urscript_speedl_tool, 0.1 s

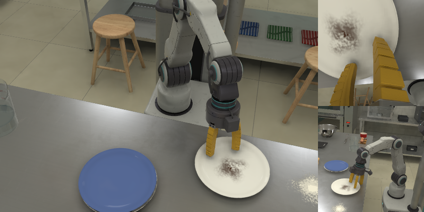R 176 742 613, 4 99 -15, -97 8 24, 64. Camera 755, 0 69 72, 100 0 0

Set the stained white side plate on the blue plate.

speedl(in_tool([0.015, -0.002, -0.007, 0.18, 0.41, -0.01]), a=5)
rq_move(194)
